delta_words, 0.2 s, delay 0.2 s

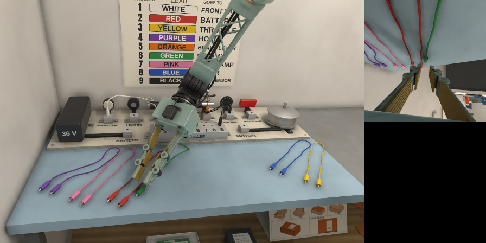R -77 508 586, -41 58 -71, 86 0 -50, 27. Base. Camera 1414, 3 49 87, 100 -6 0

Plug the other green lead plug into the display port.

R left 2 down 30 ccw 2 B500500500
